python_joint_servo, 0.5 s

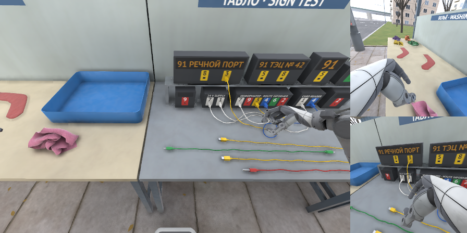R joints 1 46 17 127 76 -76 37, 514 -357 991, 0 63 -77, 100 1 1, 15, tips 16 29 122, 18 73 123, 7 47 80, -11 44 71. L joints -12 50 26 132 17 -94 106, 446 648 1039, 65 0 -76, 0 -100 1, 15, tips 15 -28 134, 16 -73 136, 7 -47 80, -11 -43 71. Torso joints 735. Base. Head 0 46. Camera 132 13 1435, 70 -1 -72, 0 -100 1
right.servo_j([0.014, 0.809, 0.301, 2.211, 1.322, -1.334, 0.638])
right.gripper.move(0.015)
right.move_thumb(0.016, 0.029, 0.122)
right.move_index(0.018, 0.073, 0.123)
right.move_middle(0.007, 0.047, 0.080)
right.move_ring(-0.011, 0.044, 0.071)
left.servo_j([-0.203, 0.866, 0.446, 2.299, 0.295, -1.632, 1.847])
left.gripper.move(0.015)
left.move_thumb(0.015, -0.028, 0.134)
left.move_index(0.016, -0.073, 0.136)
left.move_middle(0.007, -0.047, 0.080)
left.move_ring(-0.011, -0.043, 0.071)
torso.move(0.735)
base.move(0.000, 0.000, 0.000)
head.move(0.000, 0.801)

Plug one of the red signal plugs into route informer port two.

right.servo_j([0.013, 0.809, 0.303, 2.209, 1.324, -1.334, 0.636])
right.move_thumb(0.016, 0.029, 0.123)
left.servo_j([-0.202, 0.866, 0.445, 2.302, 0.293, -1.635, 1.848])
left.move_index(0.016, -0.073, 0.135)
base.move(0.000, -0.002, 0.000)
head.move(-0.001, 0.801)
